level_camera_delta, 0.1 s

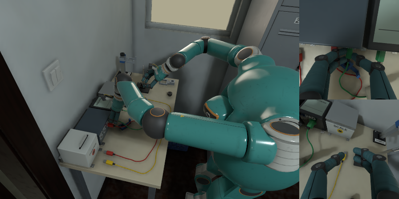R 2 626 868, -65 73 20, -3 -29 96, 20, tips 0 -19 145, 12 18 146, -12 18 147. L -142 697 655, -22 97 0, 17 4 99, 7, tips 0 13 144, 12 -12 146, -12 -11 145. Base. Camera 745, 3 65 76, 100 -4 0

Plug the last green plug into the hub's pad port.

R499526492500500500501t500499501i500500500m500500500 L500501498500500500507t500506501i500494500m500493501
